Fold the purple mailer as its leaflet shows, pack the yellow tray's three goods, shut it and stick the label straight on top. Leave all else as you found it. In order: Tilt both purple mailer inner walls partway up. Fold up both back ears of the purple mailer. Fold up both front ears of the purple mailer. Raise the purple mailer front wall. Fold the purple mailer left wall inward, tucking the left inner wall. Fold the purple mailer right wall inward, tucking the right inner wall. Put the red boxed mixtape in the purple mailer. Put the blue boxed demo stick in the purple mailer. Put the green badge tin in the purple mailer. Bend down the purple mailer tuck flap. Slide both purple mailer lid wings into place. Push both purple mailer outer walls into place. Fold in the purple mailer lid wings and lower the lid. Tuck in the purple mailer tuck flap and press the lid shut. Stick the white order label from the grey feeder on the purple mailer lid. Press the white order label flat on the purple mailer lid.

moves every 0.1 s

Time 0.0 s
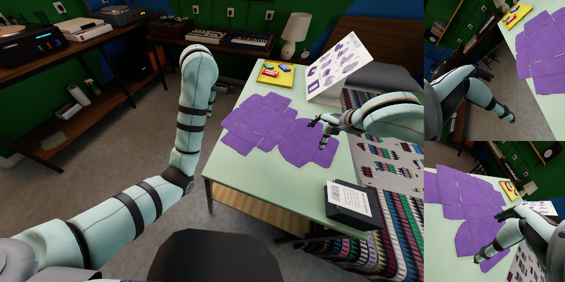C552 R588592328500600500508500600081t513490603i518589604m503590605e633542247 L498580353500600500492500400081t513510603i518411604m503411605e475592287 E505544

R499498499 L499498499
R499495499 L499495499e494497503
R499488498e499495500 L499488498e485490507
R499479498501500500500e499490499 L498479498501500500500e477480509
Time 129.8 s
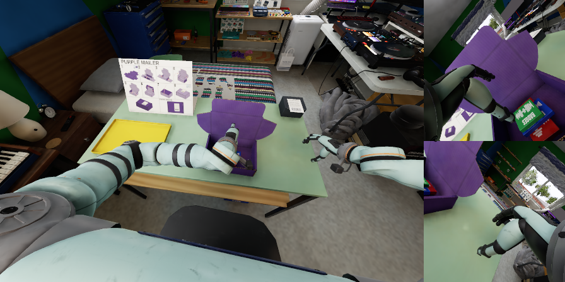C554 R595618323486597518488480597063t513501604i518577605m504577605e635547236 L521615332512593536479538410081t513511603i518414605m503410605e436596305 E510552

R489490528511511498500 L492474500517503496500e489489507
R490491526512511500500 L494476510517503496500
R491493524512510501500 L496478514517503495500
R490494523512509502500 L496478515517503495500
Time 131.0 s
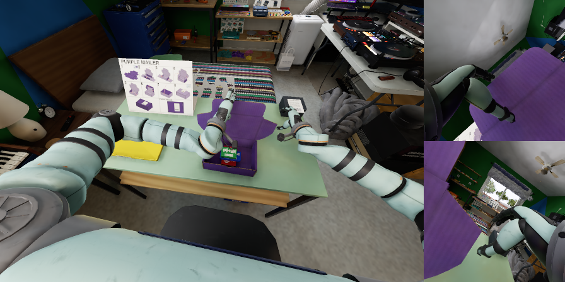C555 R575613359485580559523445580063t513501604i518578605m504577605e621583256 L518591356532550581482587454081t513511603i518414605m503410605e427575315 E510552

R498497498 L499509496
L499508495
R499498498501500500500 L499505497i500497499
Li500498499
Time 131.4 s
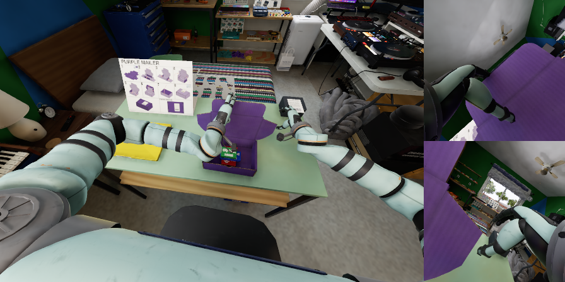C554 R574613360485579559523444580063t513501604i518578605m504577605e621583256 L518595356532550581482587454081t513511603i518410604m503410605e427577315 E510552

hold
hold
hold
Li500502501
hold
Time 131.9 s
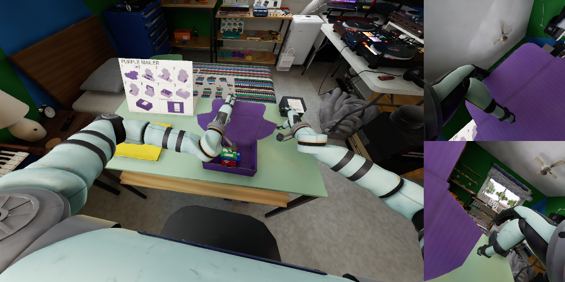C555 R574613360485579559523444580063t513501604i518578605m504577605e621583256 L518595356532550581482587454081t513511603i518409604m503410605e427577315 E510552

R500498500
hold
Li500503501
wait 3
Li501503501
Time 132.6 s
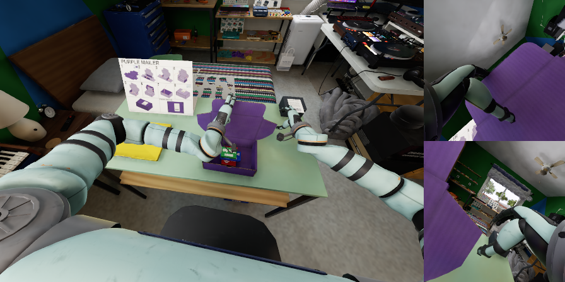C555 R575613360485579559523444580063t513501604i518578605m504577605e621583256 L518596356532550581482587453081t513511603i518410604m503410605e427577315 E510552

L499500495
L497501488
L496502483
L496504482499500501500i500503501e498506497
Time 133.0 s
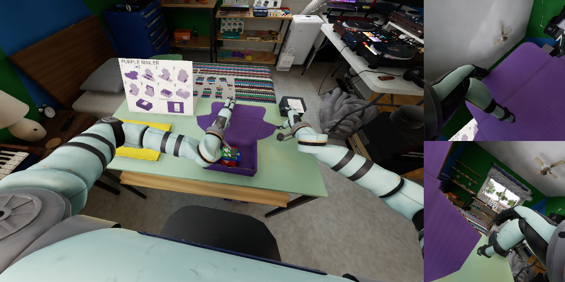C555 R575613360485579559523444580063t513501604i518578605m504577605e621583256 L517596351532550581482587453081t513511603i518409603m503410605e426579313 E510552

L497506483
L497508484498500501500i499505502
L497510485i500507503
L497513486i500510504
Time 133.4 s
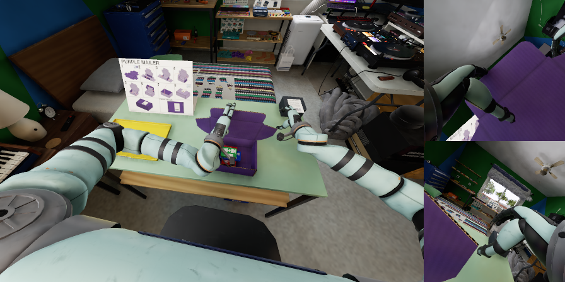C554 R575613360485579559523444580063t513501604i518578605m504577605e621583257 L516598345532551580482586452081t513511603i518402600m503410605e425583312 E510552

L497516488498500501500i500514506
L498520490i499517507e501508495
L499523494497500502500i499521508
L499522497497500502500i499520507
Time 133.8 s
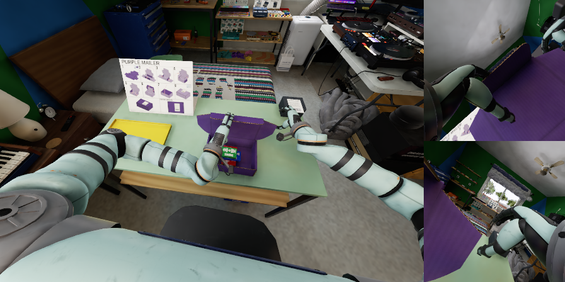C554 R575613360485579559523444580063t513501604i518578605m504577605e621583257 L515606340531553579481585450081t513511603i518413605m503410605e425587309 E510552

L499519497i499514504
L499517496498500501500i500508502
L499519496i500508502
L499519499498500501500i500507502e503505498
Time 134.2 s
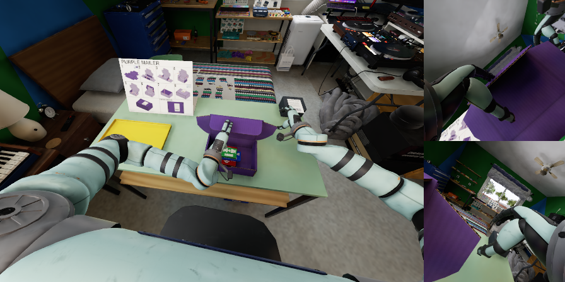C554 R575613360485579559523444580063t513501604i518578605m504577605e621583256 L515612338531554578480584450081t513511603i517414605m503410605e425591307 E510552

L499516501e503502500
Li500506501
Li500504501m500503500
Li500502500
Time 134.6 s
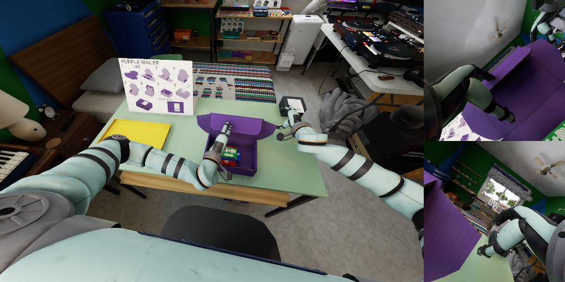C555 R575613360485579559523444580063t513501604i518578605m504577605e621583256 L515616338531555578480583449081t513511603i517417606m503409605e426591306 E510552

Li501500500m500503500
Li500499499
Lt500498501
L499492500t500489502i500503500m500506501
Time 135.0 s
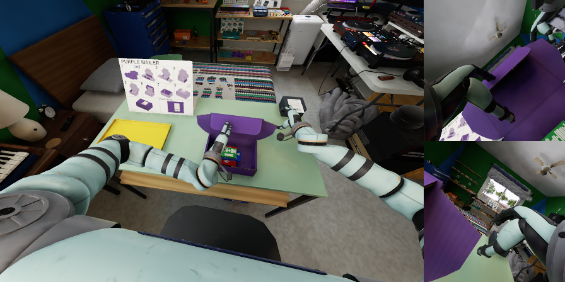C554 R575613360485579559523444580063t513501604i518578605m504577605e621583256 L515616338531555578480583449081t513510603i518417606m503410605e426591306 E510552

L499479500t500490501i500506499m500511500
L496471503m500511500
L490471507t500496500i500499499m500505500e489482509
L485472510i500495499m500500501e485478509
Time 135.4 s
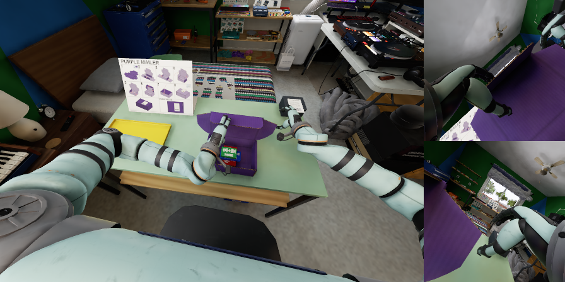C555 R575613360485579559523444580063t513501604i518578605m504577605e621583256 L512605340530556577479583448067t513500604i518420606m503421605e422586309 E510552

L483473511i500501500m500502500e483478506
L475474510497499499500m500502500e475476502
L463475509493498498500e463472497
L456475508491498497500e456467491
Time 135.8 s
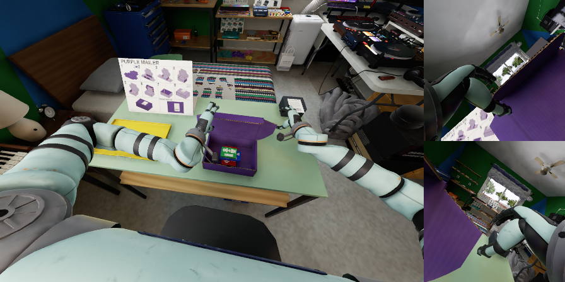C555 R575613360485579559523444580063t513501604i518578605m504577605e621583256 L499594345531561573482579442064t513499605i518422605m503422605e410575309 E510552

L454475508491498496500e455462487
L458485514490498496500e462463485
L464501524490497497500e472471486
L469513532490497497500e481479488
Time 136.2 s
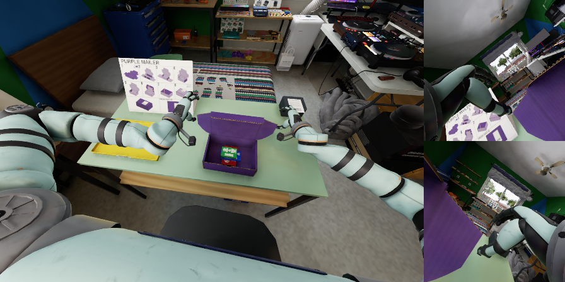C555 R575613360485579559523444580063t513501604i518578605m504577605e621583256 L484590351532569565487571431064t513499605i518422605m503422605e394560303 E510552

L472519535490498497500e487485491
L478523535491498497500e496494497
L489528533491498497500
L499533531492498498500
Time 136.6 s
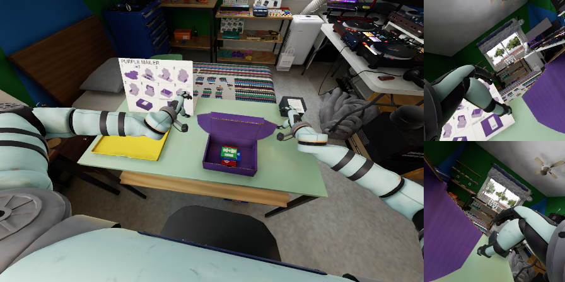C555 R575613360485579559523444580063t513501604i518578605m504577605e621583256 L475604369534577555493560420064t513499605i518422605m503422605e392557301 E510552

L506536530493498499500
L508527522495499499500e519514512
L505511508e510505507
hold
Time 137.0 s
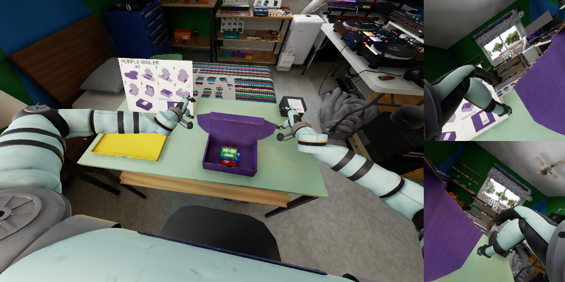C555 R575613359485579559523444580063t513501604i518578605m504577605e621583256 L477613376535579550495555417064t513499605i518422605m503422605e398562305 E510552

hold
hold
hold
hold
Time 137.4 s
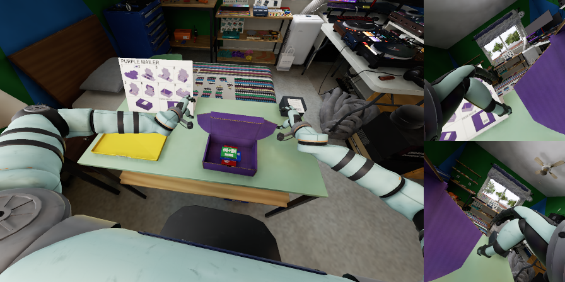C555 R575613360485579559523444580063t513501604i518578605m504577605e621583256 L477613376534579550495555417064t513499605i518422605m503422605e398562306 E510552

L501499499
L501499499
hold
hold
R491498496 L508499494
